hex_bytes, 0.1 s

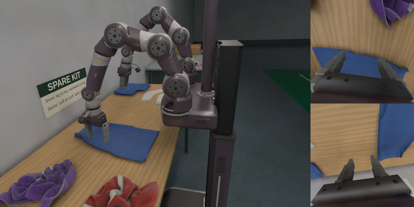R -221 366 1219, -22 98 5, -24 0 -97, 50. L -294 487 805, -2 100 0, -89 -2 46, 94. Base. Camera 1401, -2 38 93, 100 5 0

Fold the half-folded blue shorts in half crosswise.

7E480681480080080078180B81A80F8008008000008EA829803
